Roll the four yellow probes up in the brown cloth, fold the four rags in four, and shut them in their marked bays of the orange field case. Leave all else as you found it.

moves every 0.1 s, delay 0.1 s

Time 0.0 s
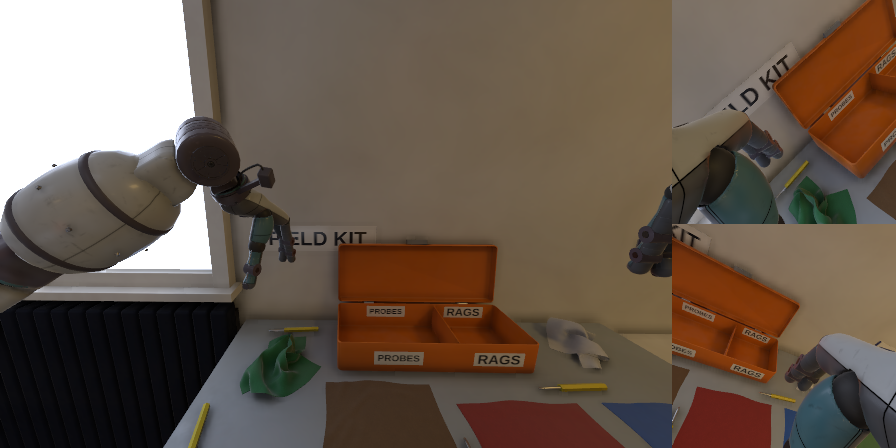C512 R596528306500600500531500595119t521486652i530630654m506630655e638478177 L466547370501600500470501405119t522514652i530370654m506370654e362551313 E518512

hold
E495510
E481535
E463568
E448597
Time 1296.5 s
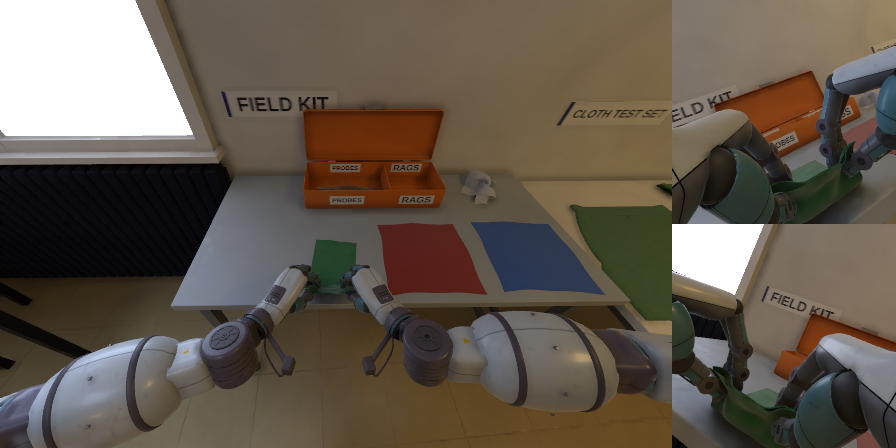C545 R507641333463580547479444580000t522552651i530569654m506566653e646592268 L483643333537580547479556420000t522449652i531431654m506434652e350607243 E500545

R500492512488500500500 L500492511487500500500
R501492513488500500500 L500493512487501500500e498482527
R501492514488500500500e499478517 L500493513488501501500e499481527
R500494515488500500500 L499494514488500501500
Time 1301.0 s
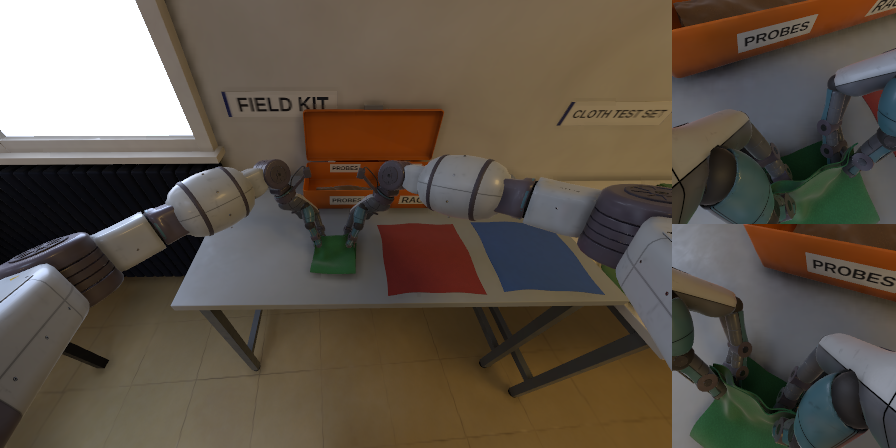C545 R509645375463563431478566572000t522552651i530569654m506566652e616566313 L486646377537563431479434428000t522449652i531431654m506434652e385588307 E500545

L502500502
hold
hold
hold
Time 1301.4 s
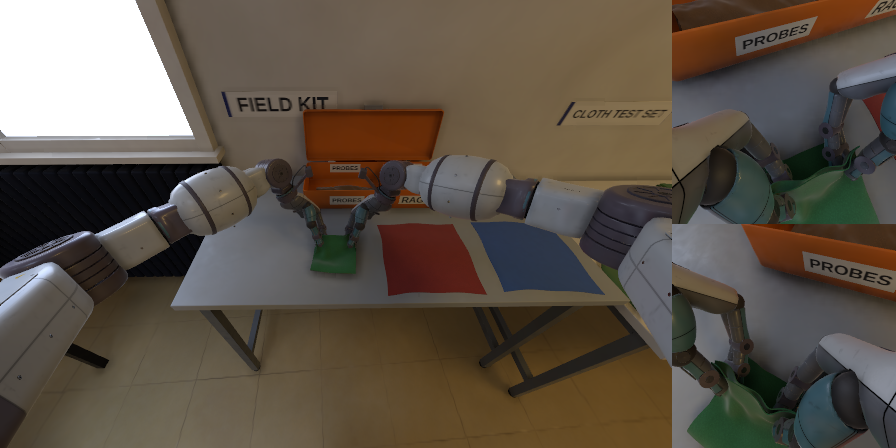C545 R510645375463563431478566572000t522552651i530569654m506566652e616566313 L486646378537563431479434428000t522449652i531431654m506434652e386588307 E500545

Rt502515495i499488496 Lt502484494i499513495m500502499
R501499500t501506498i499494498m500501500 Lt501493498i499507498m500499501
Rt500493501i500502500m499507502 L500499500t500505501i499498500m500493502
Rt500489502i500505501m499509502 Lt500510501i499494500m500491502
R500499500t500488502i500505501 Lt500511501i500493500m500492502
Rt500494501 Lt500507501i500495501m500497501
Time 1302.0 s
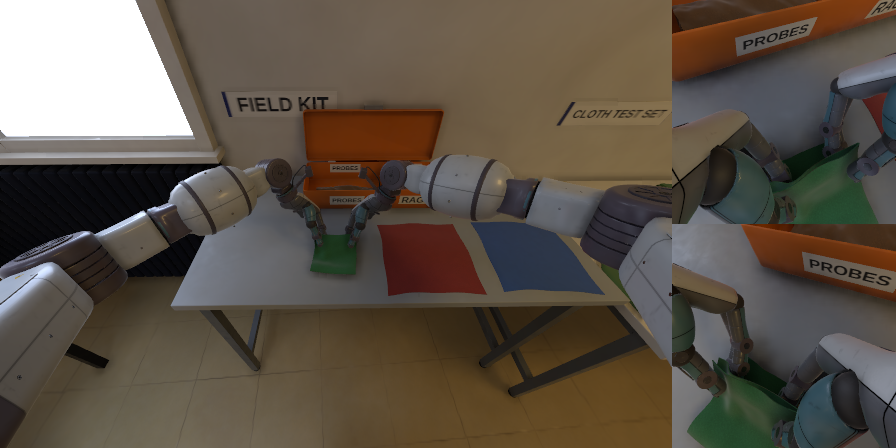C545 R510645375463563431478566572005t522546652i530572654m506572654e616566313 L486646378537563431479434428004t522453653i530429654m506428654e386588307 E500545

Ri500501500 Lt500502500i500499500
Rt500501500i500499500m500499500
Rt500498500i500503500m500503500 L500499500t500502500i500498500m500497500
hold
hold
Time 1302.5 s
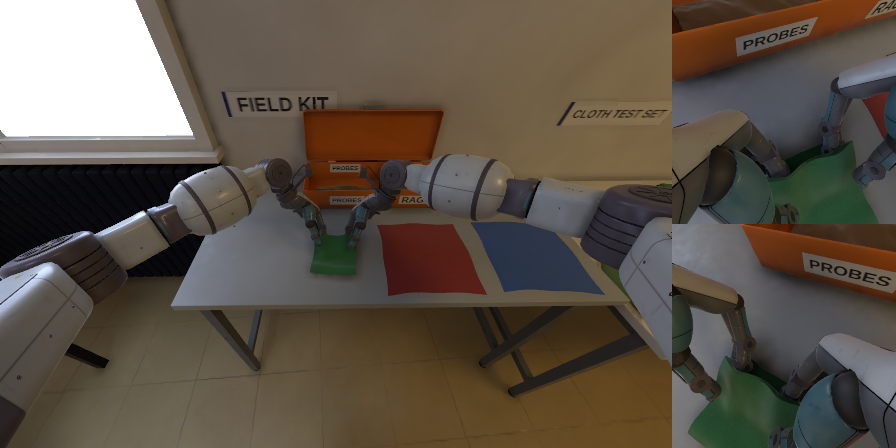C545 R510645375463563431478566572014t522540653i530575655m505575655e616566313 L486646378537563431479434428015t522460653i530424654m506424655e386588307 E500545

Rt500501500i500499500m500499500 Lt499500500m500500499
R500499500t500497500i500502500m500502500 Lt500503500i500497500m500497500
Rt500496500i500504500m500504500 L500499500t500504500i500496500
Lm500497500
hold
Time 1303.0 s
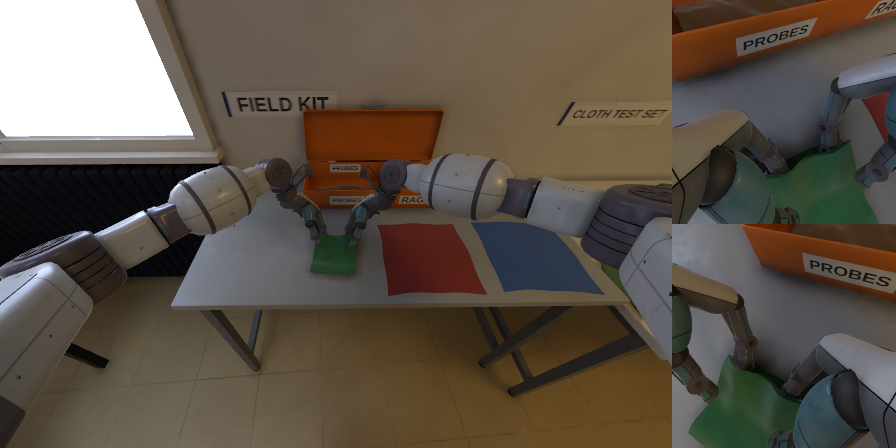C545 R510644375463563431478566572022t521537653i530579655m505579655e616566313 L486646378537563431479434428023t521464653i530420655m506420655e386588307 E500545

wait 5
R500499502 L500500502
R500499504t500499500e497495503 L500499504
R500498506e496495504 L500498506
R501498508 L499498508m500499500
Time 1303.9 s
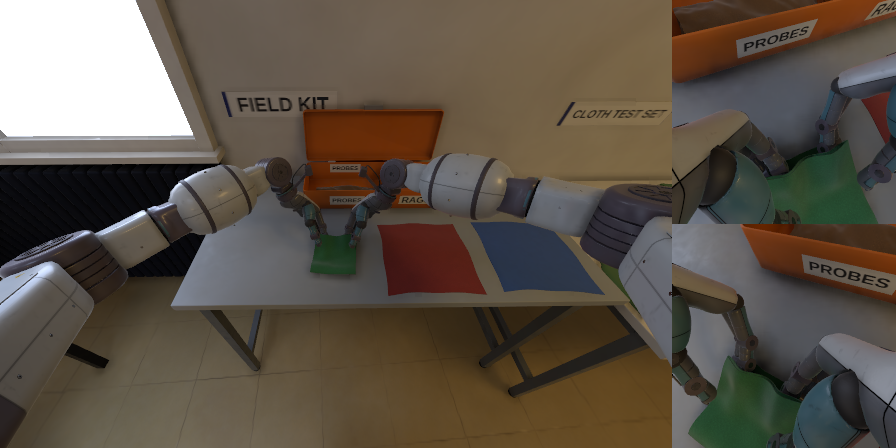C545 R510644376463562431478566572026t521535653i530581655m505581655e615565314 L486645379537563431479434428026t521466653i530419655m506419654e387587308 E500545

R501498511 L499498510
R501496513i500501500m500501500 L499496513t500501500i500499500
R501495513 L499495513
R502495512500500499500 L498495512
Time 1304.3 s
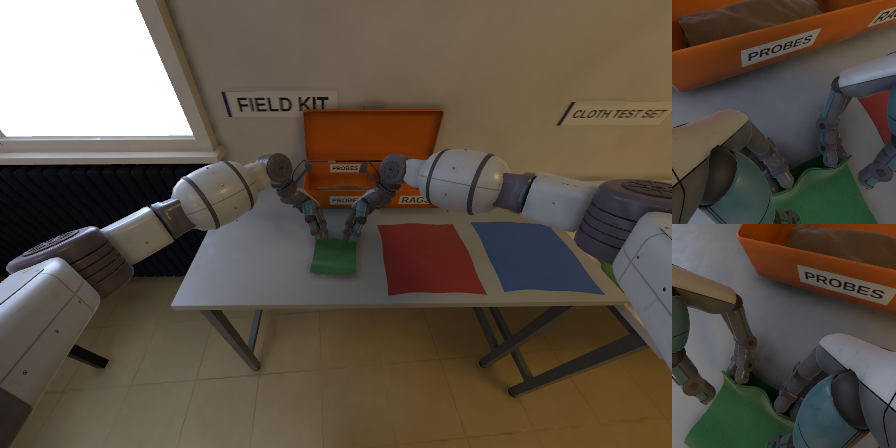C545 R511643379463562431478566572027t521534653i530582655m505582655e613565315 L486644382537563431479434428027t521466653i530418655m506418654e389587310 E500545

R502495512 L498494512
R501494512t500499500 L498494513m500499500
R502495512 L498494513
R502494512 L499494512e506492507
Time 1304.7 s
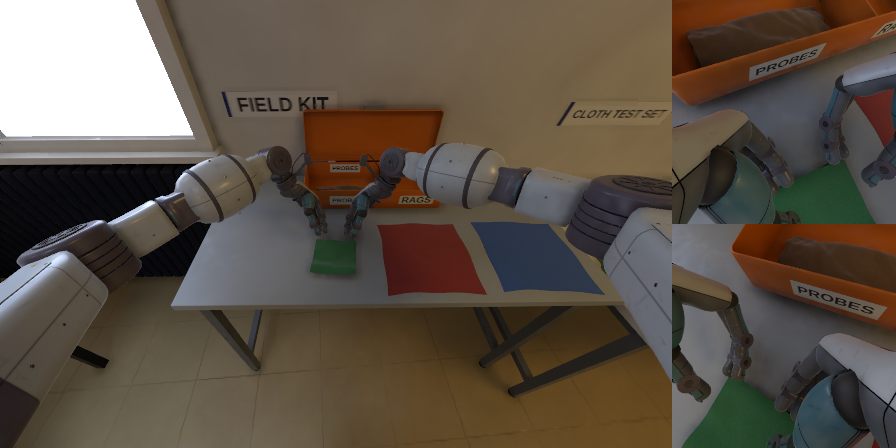C545 R511641384463563431479566572028t521534653i530582655m505582655e611564317 L485642387537563431479434428028t521466653i530418655m506418654e392585312 E500545

R502493512 L499493511
R502492511t500499500i500501500m500501500 L498493511t500501500i500499500
R502494510 L498494510
R501495508 L498494509
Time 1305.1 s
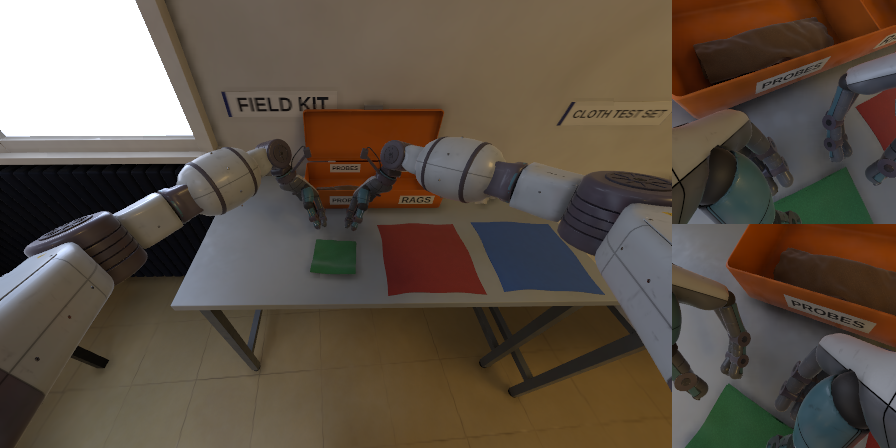C545 R512638389463563431479566572029t521533653i530583655m505583655e608564318 L485639392537563431479434428029t521466653i530417655m506417654e394583315 E500545

R501496506 L499496506
R501497504 L500498504
R500498502 L500499502
hold
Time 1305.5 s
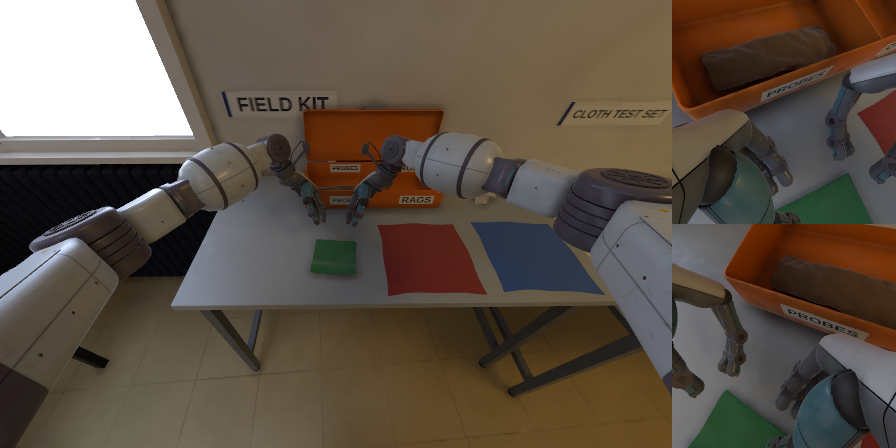C545 R513636392463563431479566572030t521533653i530583655m505583655e607563319 L484638395537563431479434428030t521467653i530417655m506417654e396582316 E500545

hold
R500500498501499499500 L498498499501501501500m500499500
R499499496502498499500t500499500m500501500 L496496498503503501500t500502500i500499500m500498500
R497498493504497498500t500498500i500502500m500502500e505491499 L492492497506505501500
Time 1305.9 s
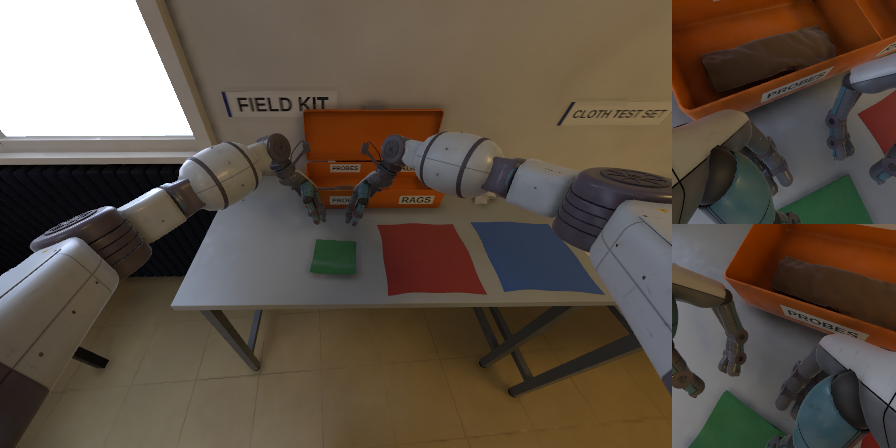C545 R513636392464563431479566572030t521533653i530583655m505583655e607563319 L484637395536563431479434428030t521467653i530417655m506417654e396581316 E500545

R496497489506496497500t500499500i500501500m500501500 L489490495508506502500i500499500
R494496486508494496500t501497500i500503500m500503500 L485487493510508502500t501501500i500498500m500499500
R493495484508493495500t501499500i500500499m501500500 L483486492511509502500
R493495483508492495500t500497500i500503500m501503500 L482485492512510503500t500502500i500498500m500498500
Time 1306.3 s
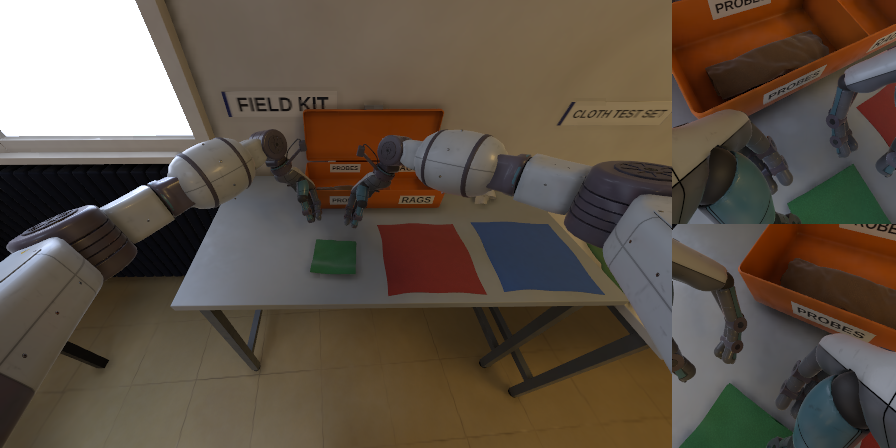C545 R511635387472571435476560576035t521530653i530585655m505586655e610558318 L478633393528572437473443423034t521469653i530415655m506415654e387578313 E500545

R493495483509492495500t500499500i500501500m500501500 L482484492512510503500m500499500
R493496483509493495500t500496500i500504500m500504500 L481485491512510503500t500503500i500498500m500498500
R493496483509493494500t500499500i500501500m500501500 L479485488511509503500t500501500i500499500m500499500e473488485
R493496483508492494500t500496500i500504500m500503500 L478486484510507503500t500502500i500498500m500498500
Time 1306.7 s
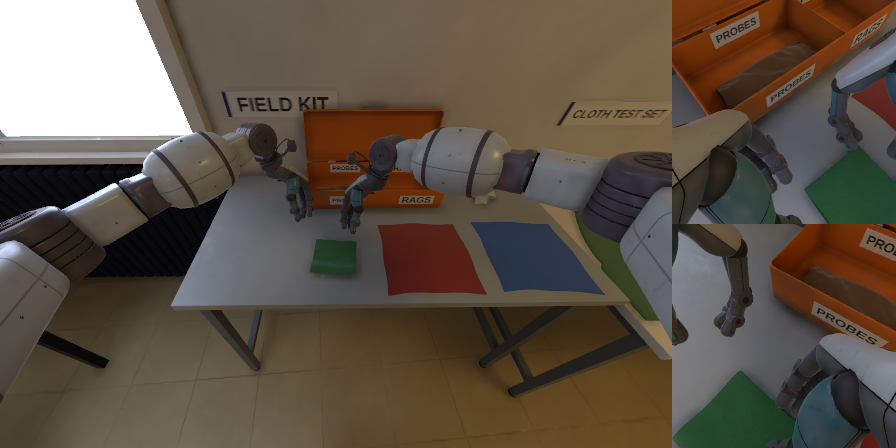C545 R509634381483579442473553580038t521528653i530587655m506588655e612555317 L471628390517583446465454418037t521471653i530413655m506413654e380576309 E500545

R493495483509492495500t500499500i500501500m500501500 L476487481510506503500
R493498482509493495500t500496500i500504500m500504500e503487500 L475490479509505504500t500502500i500498500m500498500
R492499480509493495500t500499500i500501500m500501500 L475490479509504504500i500499500
R490502478508494495500t500496500i500504500m500504500 L476489479509504503500t500502500i500498500m500498500
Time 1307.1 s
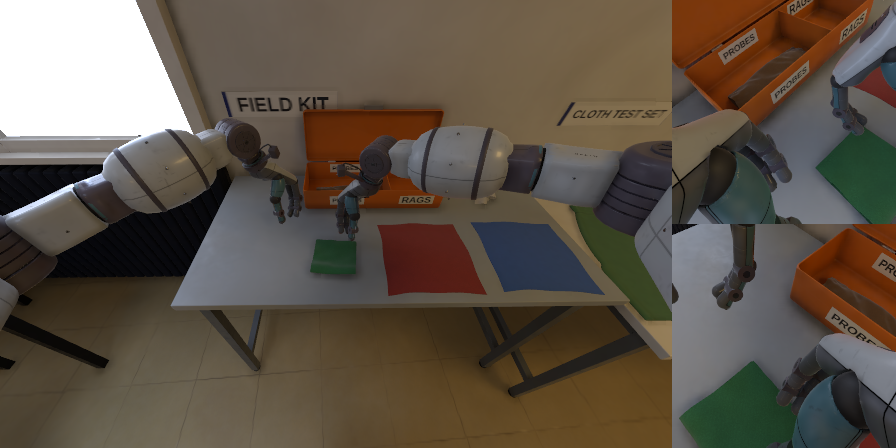C545 R507633375495587451468545584044t521526653i530590655m506591655e614550317 L461623384508590458460465416041t521473653i530411655m506411654e368572300 E500545

R490507476508495495500t500499500i500501500m500501500 L475490478509504503500i500499500m500499500
R489510475508496494500t500496500i500504500m500504500 L475490478509505504500t500502500i500498500m500498500
R489510476508497495500t500499500i500501500m500501500 L475489479508505504500i500499500m500499500
R489512477507497495500t500496500i500503500m500503500e493499504 L475489479508504503500t500502500i500498500m500498500e475486471
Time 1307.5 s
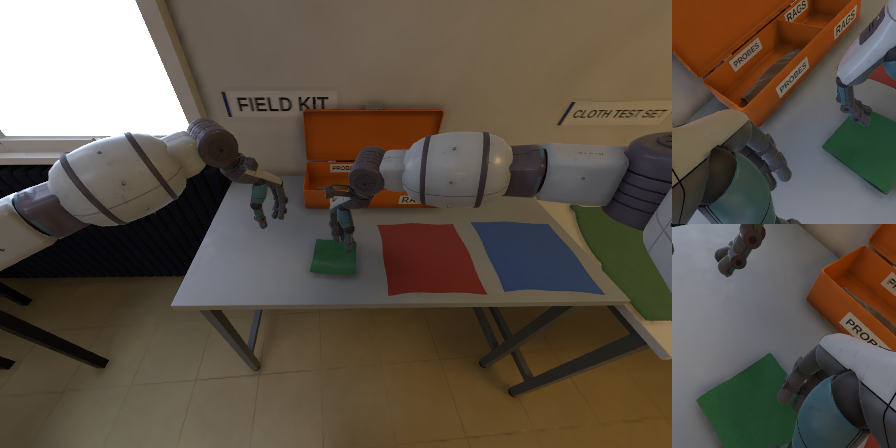C545 R503636365506593464465536587052t521522653i530594655m506595655e613548318 L450618374500596472455475414045t521475653i530409655m506409655e353567286 E500545

R491515480506498496500t500496500i500503500m500503500e492501504 L476490479508504503500i500499500m500499500
R493517486504498497500e493504504 L479491481508504503500t501502500m500499500
R497519492 L482493484507503503500
R500515499 L487496488504502502500
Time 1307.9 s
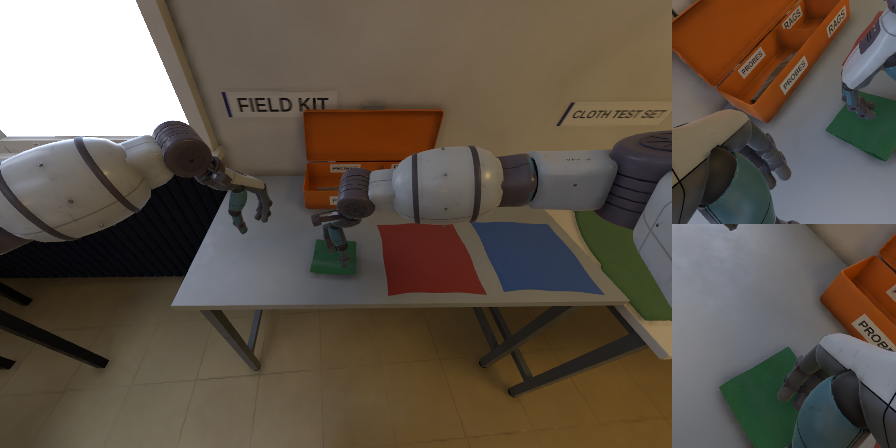C545 R500642358511595471464531588058t521518653i530597655m506598655e611550319 L440614367495599484452484414048t521477653i530408655m506408655e344563275 E500545

R501510501 L491496493503502501500
L496499496
hold
hold
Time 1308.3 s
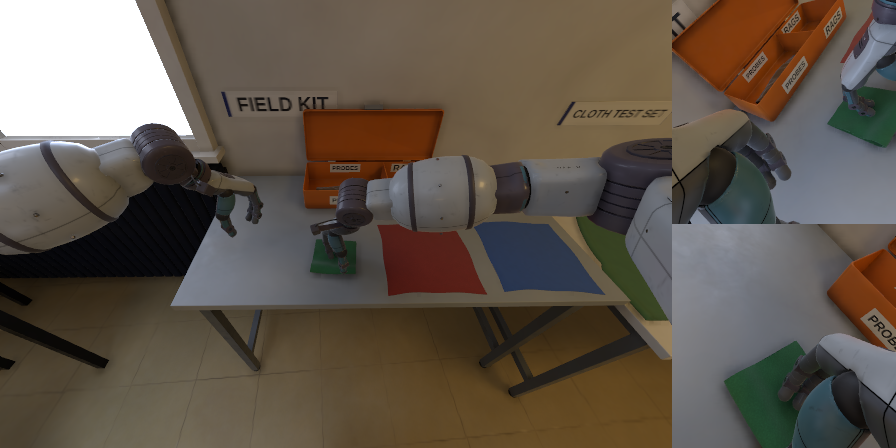C545 R500646358512595471464531588059t521518653i530597655m506598655e610551319 L437613364493599489450487414049t522477653i530408655m506407655e342561271 E500545

hold
R500501500
hold
R500502500
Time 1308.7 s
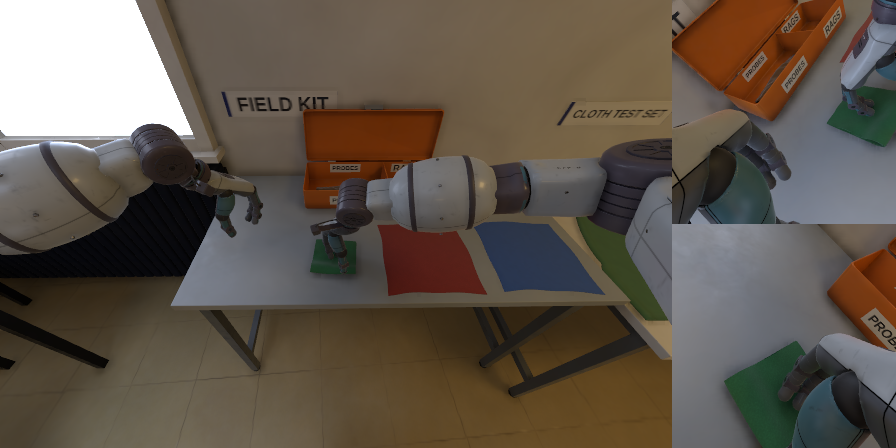C545 R500646358511595471464531588059t521518653i530597655m506598655e611551319 L437613364493599488450486414049t522477653i530408655m506407655e342561271 E500545

R500502500
R500503500
hold
R500502500
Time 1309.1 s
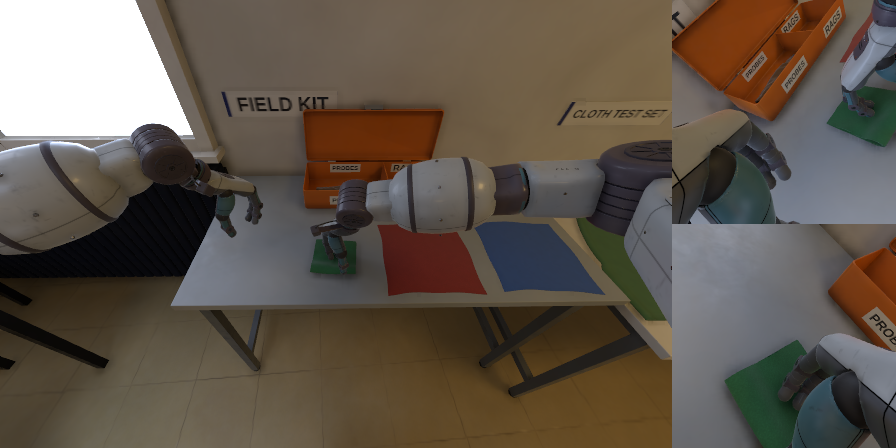C545 R500647358511595471464531588059t521518653i530597655m506598655e610552319 L437613364493599488450486414049t522477653i530408655m506407655e342561271 E500545

R500502500
R500503500
hold
Ri500501500
hold
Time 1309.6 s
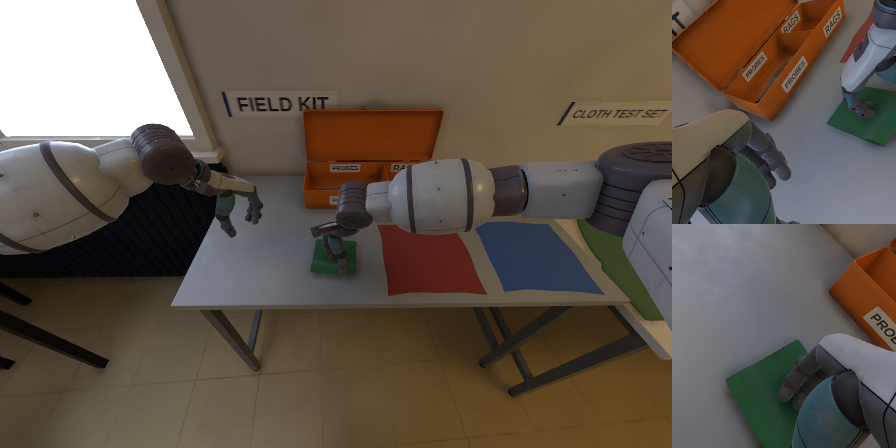C545 R500648358511595472464531588059t521518653i530597655m506598655e610553319 L437613364493599488450486414049t522477653i530408655m506407655e342561271 E500545

Ri500502500
hold
R500501498m500501499
R501502495
R501502492i500502500
R501502488
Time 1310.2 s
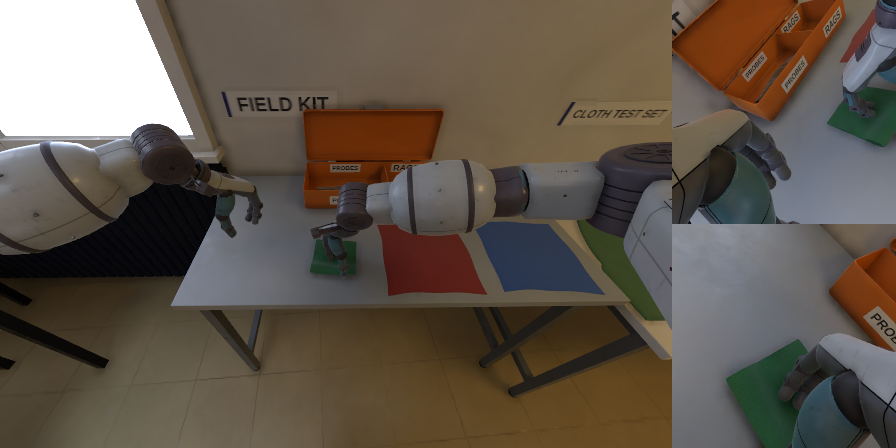C545 R500648357511595472464530588060t521518653i530598655m506598654e611553319 L437613364493599488450486414049t522477653i530408655m506407655e342561271 E500545

R502502485500499500500m500500501
R502502482
R502502481499498499500
R501502481
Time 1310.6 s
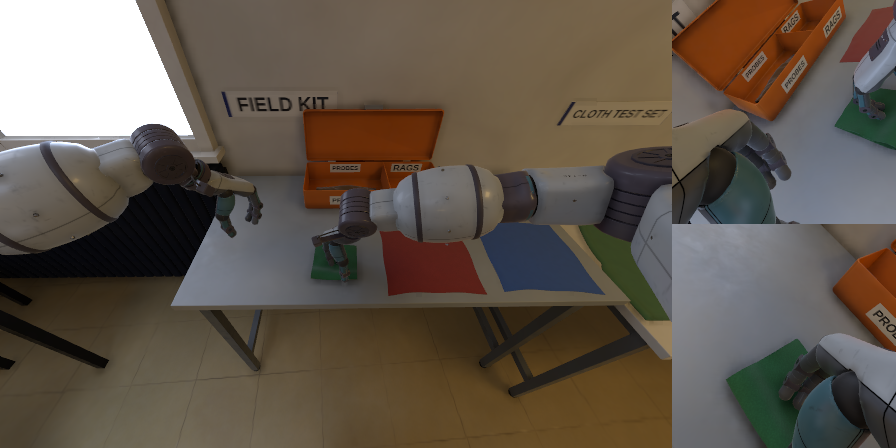C545 R501648351511596473463530588060t521518653i530599654m506598655e613553317 L437613364493599488450486414049t522477653i530408655m506407655e342562271 E500545

R502502482
R502502481499499500500
R502502481i500499500
R502503481499499500500
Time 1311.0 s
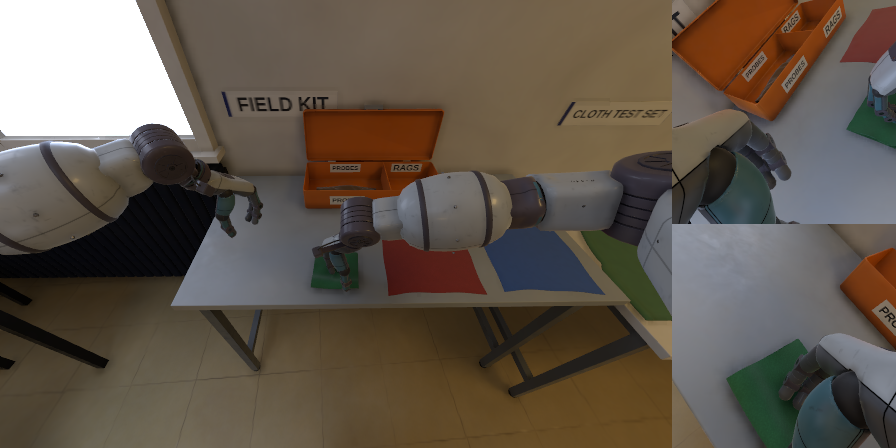C545 R501648344512595473462530588060t521518653i530599654m506598655e615554316 L437613364493599488450486414049t522477653i530408655m506407655e342561271 E500545

R502502481499498499500
R502502481
R501502481
R502502482499499500500m500500499
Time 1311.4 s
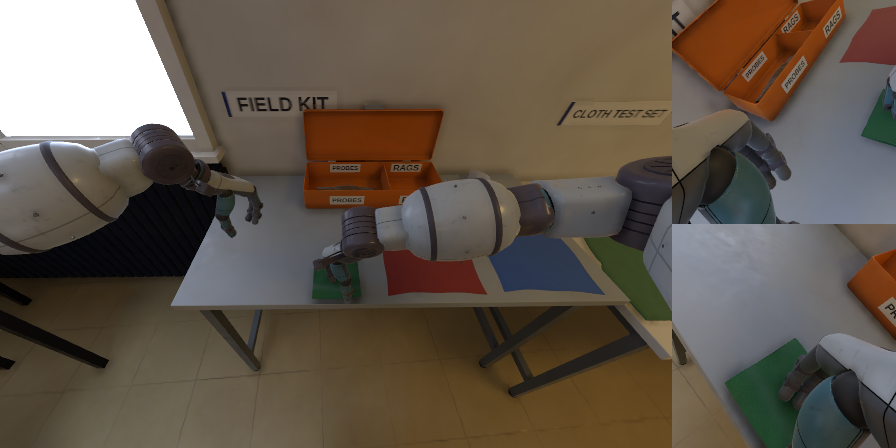C545 R502648337513595473461530587060t521518653i530598654m506598655e617555315 L437613364493599488450486414049t522477653i530408655m506407655e342561271 E500545

R502502482
R502502482498499500500
R501502483
R501502486499499499500m500500501
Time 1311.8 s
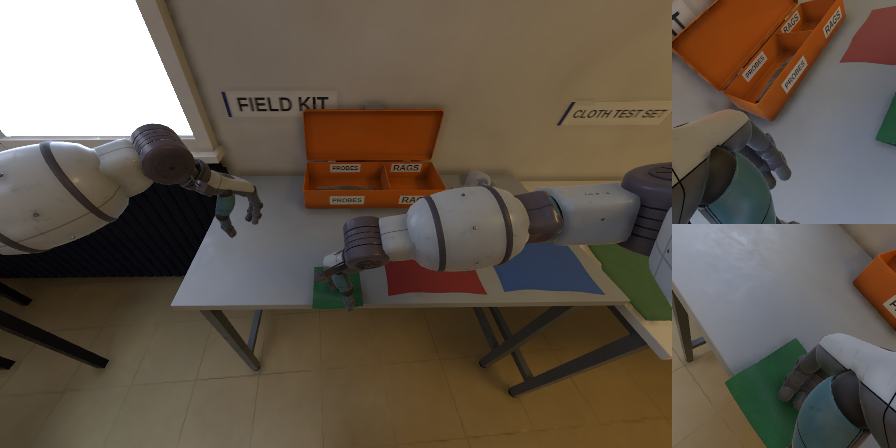C545 R503648330513595473460530586059t521518653i530598654m506598654e619557313 L437613364493599488450486414049t522477653i530408655m506407655e342561271 E500545

R501502489
R501502492i500501501
R501502495499499500500
hold
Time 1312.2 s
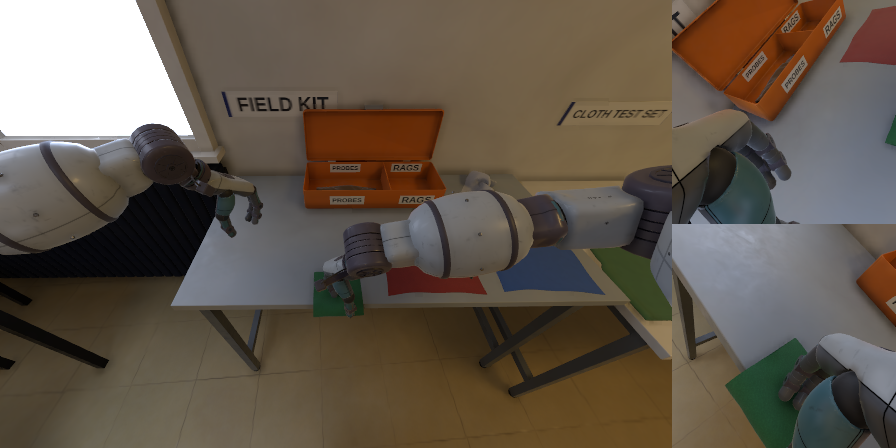C545 R503648327513595473459530586060t521518653i530598655m506598655e620557312 L437613364493599488450486414049t522477653i530408655m506407655e342561271 E500545

Ri501501500
R500503499
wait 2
R499497500500502500500t501501500i500499500m500499500
R499493501500503500500t501505500i500497500m500498500
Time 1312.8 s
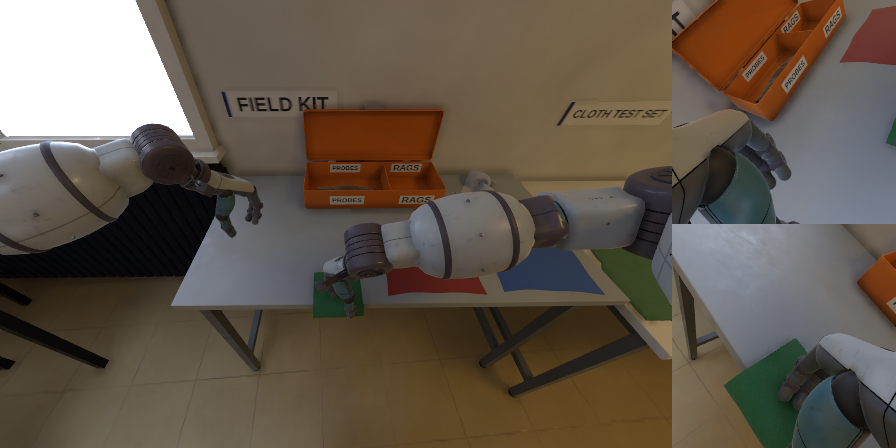C545 R503648326513595473459530586059t521518653i530598655m506598655e620558312 L437613364493599488450486414049t522477653i530408655m506407655e342561271 E500545

R498487501503505501500t500501500i500498500
R497485501506507502500t500504500i500496500m500495500
R498489499511507503500i500498500m500499500
R498495497514506504500t500509499i500494499m500497499e504508496
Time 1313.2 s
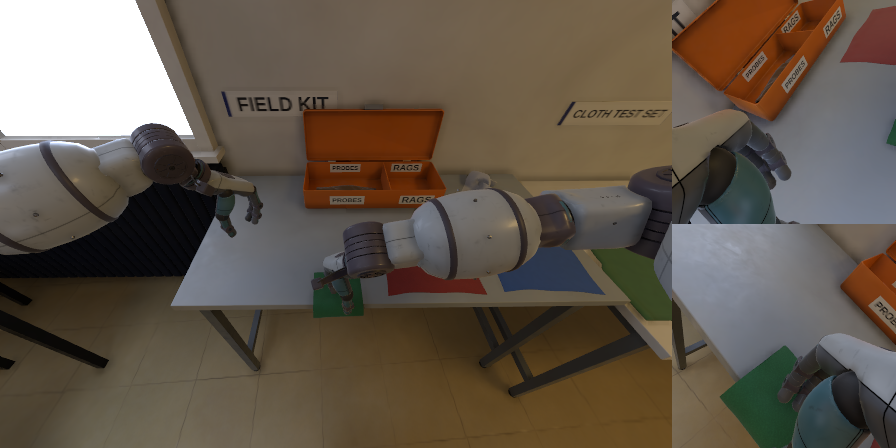C545 R502643327509597478465523591052t521521653i530594655m506594655e621557312 L437613364493599488450486414049t522477653i530408655m506407655e342561271 E500545

R499499495516505505500t500501500i500497500m500497500
R499500495517505505500t500502500i500497500m500496500
R499501495517505505500t500504500i500497500m500498500
R498500496517505505500t500500501i500499500m500499500e498521496
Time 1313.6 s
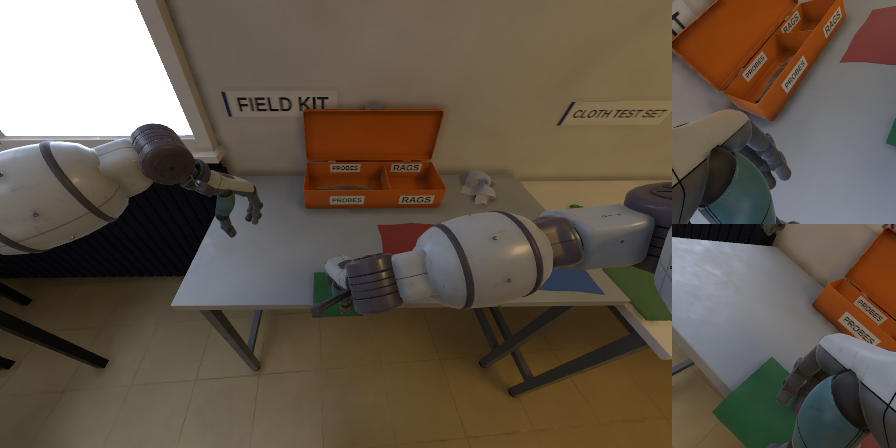C545 R501642327501600500472500596044t521526653i530590655m506591655e622562309 L437613364493599488450486414049t522477653i530408655m506407655e342561271 E500545

R498501495517505504500t500501500i500499500m500499500e495522497
R498502494517505504500e493525497
R498503492517505503500m500499500e490528497
R498506490517505503500t500499500i500501500e487530498
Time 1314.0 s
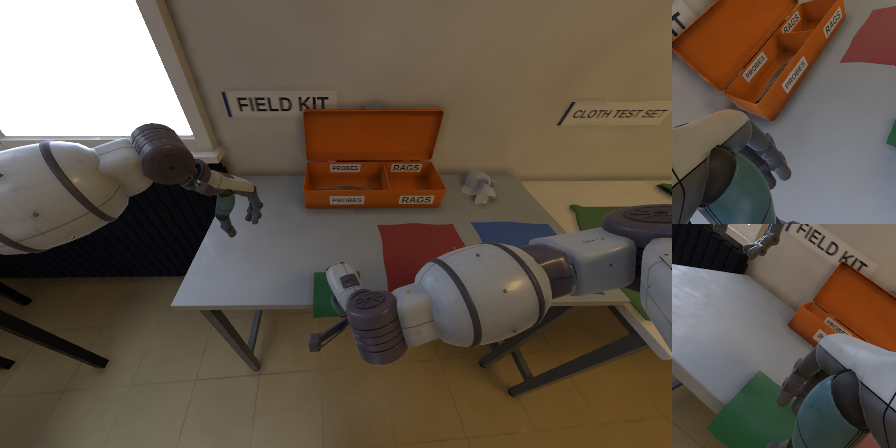C545 R501641326495597524480476595041t522527653i530588654m506590654e621571307 L437613364493599488450486414049t522477653i530408655m506407655e342561271 E500545

R498506489518505502500e483531499
R499508488518505502500i500502500m500501500e481533499
R498507488518505502500t500499500i500501500
R498508488518505502500t500498500i500501500m500502500e482539491
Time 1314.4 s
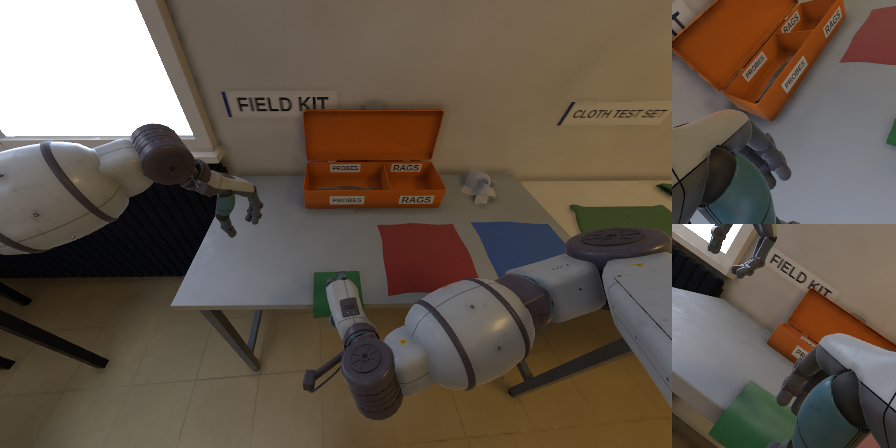C545 R500643322494588547488453587043t521527653i530590655m506590654e616583307 L437613364493599488450486414049t522477653i530408655m506407655e342561271 E500545

R498508488518505501500t500498500i500502500m500502500e486544484
R499511488518505501500i500501500e488546478 L500500500
R499515489518505501500t500496500i500504500m500504500e490545476
R499517490518504500500t500498500i500501500m500501500e491542474
